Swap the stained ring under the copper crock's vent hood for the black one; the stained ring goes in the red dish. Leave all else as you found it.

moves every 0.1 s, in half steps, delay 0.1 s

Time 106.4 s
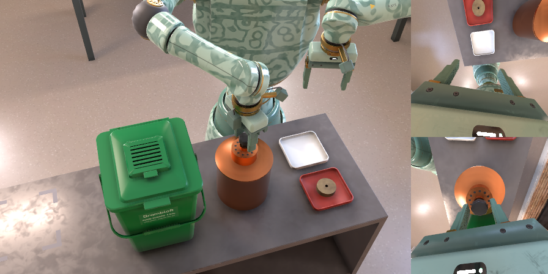C550 R515727438500600500559500420047e461667485 L570717475500600500400500507087e639659498

R500500500498400499500
R500498500498398499500
R499498502498398499500
R499498502498400499500
R502498501499400498500
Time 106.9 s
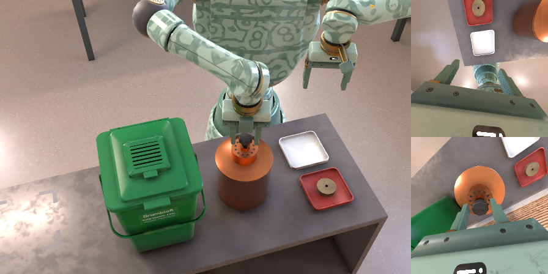C550 R515727438500600500600500503047e461666485 L570717475500600500400500507087e639659498

R502498501499398498500
R500498500498398499500
R499498502498400499500
R499498502498400499500
R499500502498400499500
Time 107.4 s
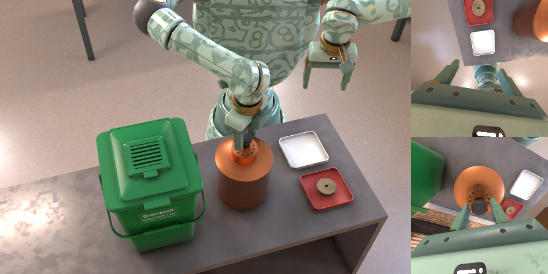C550 R515727438500600500555500584047e462665486 L570717475500600500400500507087e639659498

R500500500500398500500
R500498500500398500500
R500498500499400498500
R499498502499398498500
R499498502498400499500
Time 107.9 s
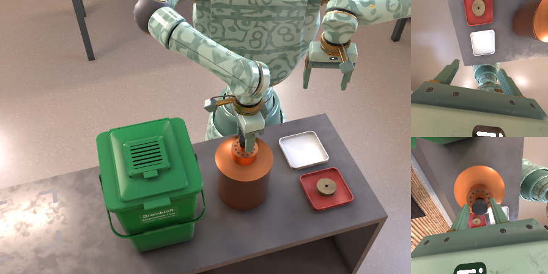C550 R515727438500600500463500593047e462664486 L570717475500600500400500507087e639659498

R500498500498406499500
R500498500500442500500
R499498502500480500500
hold
hold
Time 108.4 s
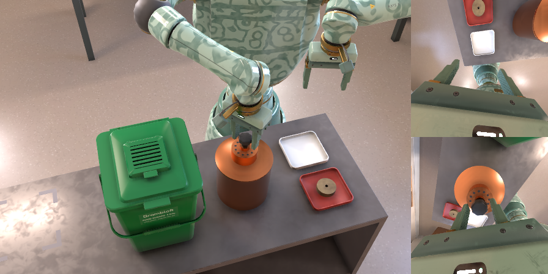C550 R515726438500600500419500559047e462664486 L570717475500600500400500507087e639659498

R500500500500502500475
R500500500500506500500
R499500502500514500500
R499502502500532500500
R499504502502550501500
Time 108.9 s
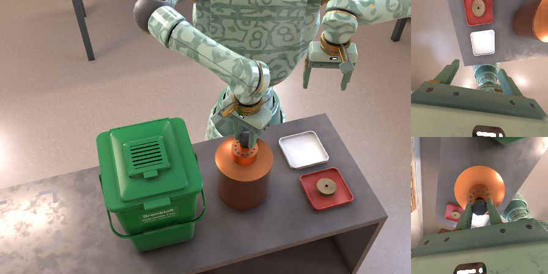C550 R515726438500600500425500566032e462664486 L570717475500600500400500507087e639659498

R499506502502572501500
R500508500502590501500
R500508500502598501500
R500508500504600501500
R500510500504600501500
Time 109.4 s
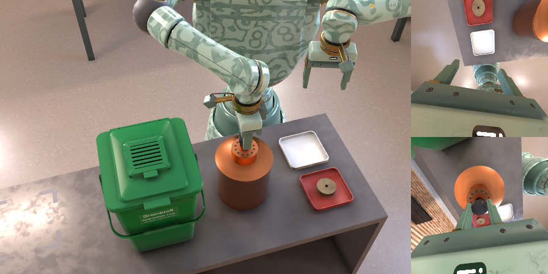C550 R515726438500600499492501600032e462664486 L570717475500600500400500507087e639659498

R500510500504598501500
R500508500504602501500
R501508498504602499500
R501508498504600499500
R498508499504600499500
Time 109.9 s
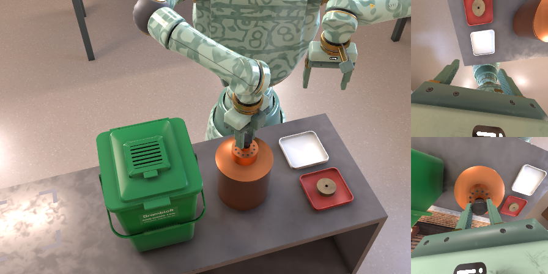C550 R515726438500600499576501565032e462665486 L570717475500600500400500507087e639659498

R498510499504600499500
R498510499504600499500
R499508498502602499500
R496508499502600501500
R496508499502602501500
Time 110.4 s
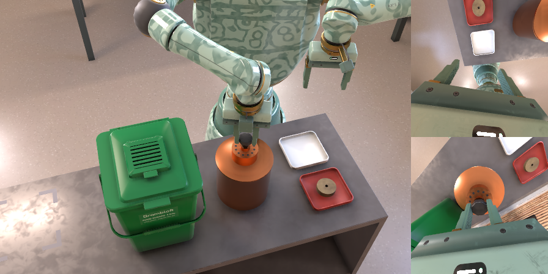C550 R516727438500600500597500477032e462666485 L570717475500600500400500507087e639659498

R496510499502602501500
R496508499502602501500
R496508499502596501500
R496510499504572501500
R496510501504552501500
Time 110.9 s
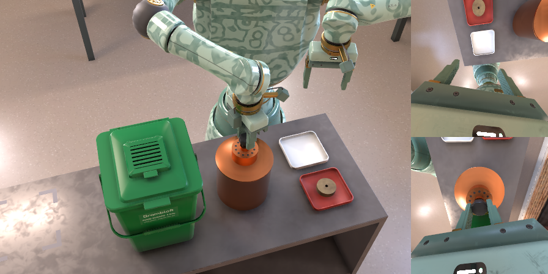C550 R516727438501600499542499409032e461667485 L570717475500600500400500507087e639659498

R496510501504540501500
R496508501503538503500
R496510501503538503500
R496510501504536501500
R496510501504528501500
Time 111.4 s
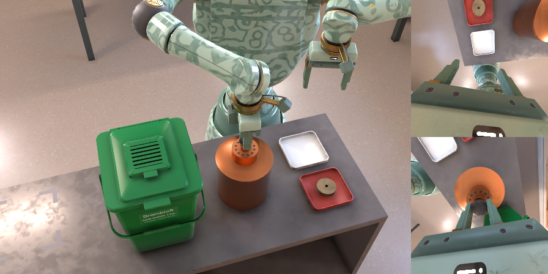C550 R516727438501600499506499400032e461668485 L570717475500600500400500507087e639659498

R498500499500500500500
hold
hold
hold
hold
R501500498500500500538
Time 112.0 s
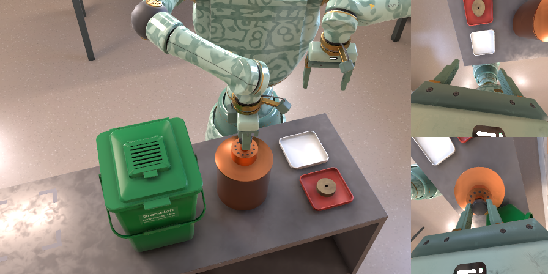C550 R515727438501600499502499400032e460668485 L570717475500600500400500507087e639659498

hold
hold
hold
hold
R499486502
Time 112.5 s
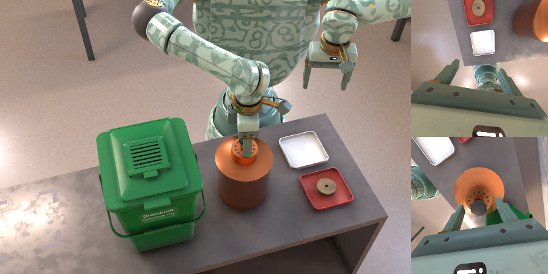C550 R516727438501600499502499400070e461668485 L570717475500600500400500507087e639659498

R499466502
R499442502
R499424502500498500500
R489420501
R470430502
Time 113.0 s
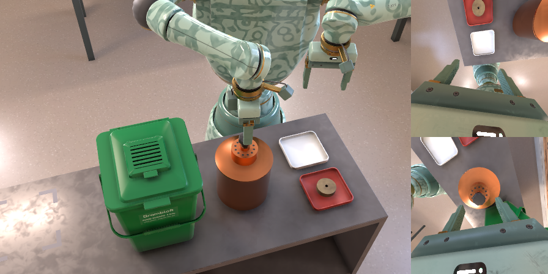C550 R515713438501600499503498400070e462661487 L570717475500600500400500507087e639659498

R445448504
R419468507
R405484507
R401490506
R409492506
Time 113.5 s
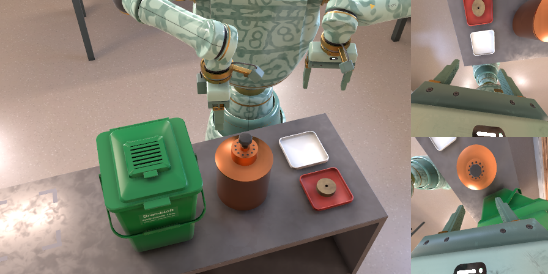C550 R496703439501600499503498400070e450654493 L570717475500600500400500507087e639659498

R424494506
R441496505
R458496503
R474498503
R489498501
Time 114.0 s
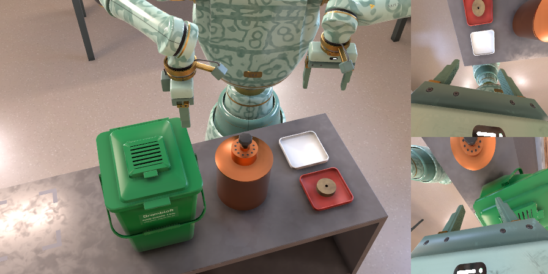C550 R479701440501600499503499400070e437654498 L570717475500600500400500507087e639659498

hold
hold
hold
R499500502
hold
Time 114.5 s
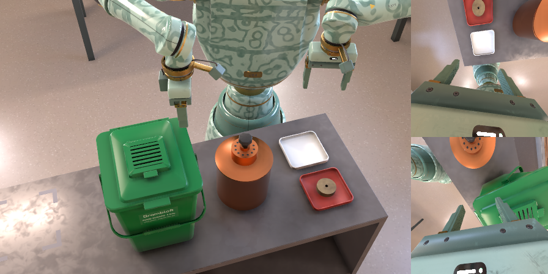C550 R478701440501600499503499400070e436654499 L570717475500600500400500507087e639659498

hold
hold
hold
hold
hold
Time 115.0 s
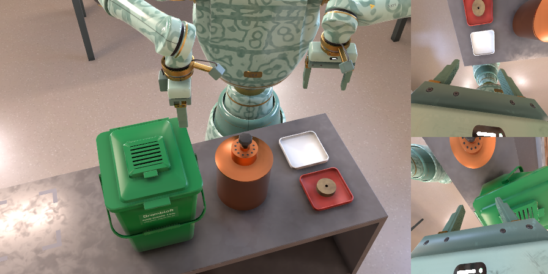C550 R478702440501600499503499400070e436654499 L570717475500600500400500507087e639659498

done
